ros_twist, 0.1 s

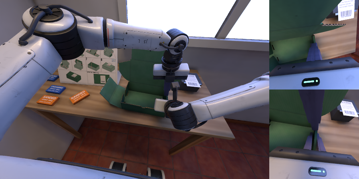R 464 -112 831, 71 -5 -71, -6 -100 0, 15. L 477 -110 889, 7 -16 -98, -6 -99 16, 0. Base. Head 8 47. Camera 146 12 1245, 68 10 -73, 14 -99 0

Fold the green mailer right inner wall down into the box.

right_twist: {linear: {x: 0.000, y: 0.000, z: 0.000}, angular: {x: 0.00, y: 0.00, z: 0.00}}
right_gripper: {position: 0.015}
left_twist: {linear: {x: 0.000, y: 0.000, z: 0.000}, angular: {x: 0.00, y: 0.00, z: 0.00}}
left_gripper: {position: 0.000}
cmd_vel: {linear: {x: 0.000, y: 0.000}, angular: {z: 0.00}}
head: {pan: 0.00, tilt: 0.00}
